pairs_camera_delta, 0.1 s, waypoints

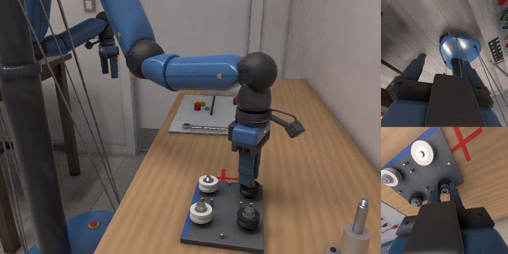R 124 104 699, 0 92 38, 49 -34 80, 26. L -360 -240 1461, 0 92 38, 58 31 -75, 94. Base. Camera 427, 0 -92 -38

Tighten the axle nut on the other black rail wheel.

R: position x=+0 y=+1 z=-1 rotation rx=+0.0 ry=-0.2 rz=-0.1 | L: position x=+0 y=+1 z=+0 | base forward=+0 left=+0 turn_left=+0.0
